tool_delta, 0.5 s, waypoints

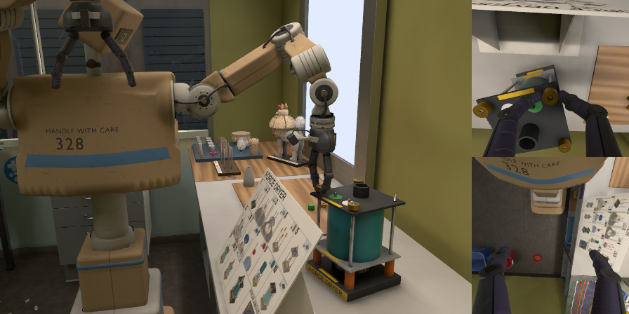R -287 52 823, 0 100 0, 99 0 17, 126, tips 0 -74 146, 0 74 147. L 205 331 956, 0 100 0, -24 0 97, 23, tips 0 20 146, 0 -19 147. Base. Camera 576, 0 26 97, 100 2 0

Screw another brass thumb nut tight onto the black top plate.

R500501500 L500500500500499521481t500465480i500549465 B500500500
